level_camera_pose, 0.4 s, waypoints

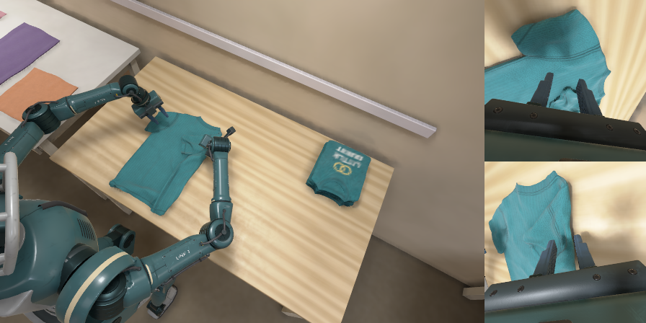R -101 990 581, -24 85 46, 84 43 -34, 31. L -317 958 705, 32 95 3, 81 -29 51, 40. Base. Camera 1844, 3 89 46, 100 -3 0
R475747395476585546584543466031 L421739426532595503581471551040 B500500500

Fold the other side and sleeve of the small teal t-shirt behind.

R470740391484590541585534460031 L417740432527596509593472524041
